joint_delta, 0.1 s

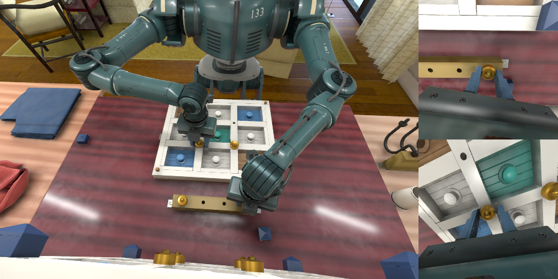R joints 87 35 -91 112 -94 88 -95, 401 -99 55, 1 1 -100, 13 99 1, 40. L joints 85 5 -84 48 82 -91 30, 596 51 58, 0 0 -100, 22 98 1, 29. Torso joints 332. Base. Camera 732 -32 599, -54 -5 -84, -7 100 -2

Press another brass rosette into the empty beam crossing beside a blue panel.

R506500505501507506501500 L507501504503502492501471 B500500500
